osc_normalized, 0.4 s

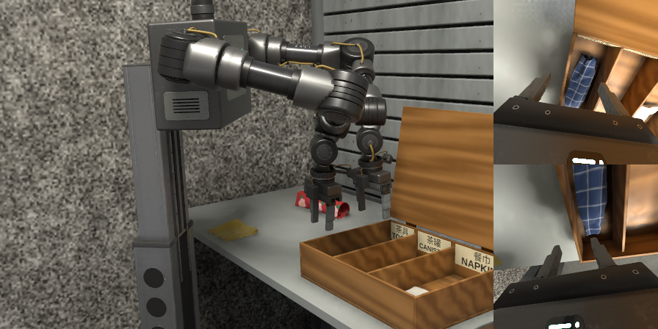R 357 -20 145, -5 6 -100, 67 -74 -8, 56. L 495 84 149, 5 5 -100, 68 -73 0, 90. Base. Camera 519 -1537 639, -23 95 -21, 97 22 -6

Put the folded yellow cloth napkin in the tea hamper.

[-0.002, 0.012, 0.007, 0.000, 0.000, 0.000, -0.17, 0.000, 0.000, 0.000, 0.000, 0.000, 0.000, -0.64, 0.000, 0.000, 0.000]
